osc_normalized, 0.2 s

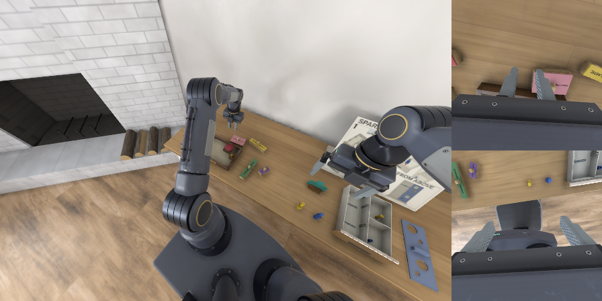R 356 -104 334, 0 0 -100, 0 -100 0, 110. L 575 393 71, 0 0 -100, 16 -99 0, 29. Camera 31 44 737, 46 34 -82, 59 -80 0

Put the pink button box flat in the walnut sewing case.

[0.000, 0.000, 0.000, 0.000, 0.000, 0.000, -1.00, -0.063, -0.124, 0.000, 0.000, 0.000, 0.000, 0.46]
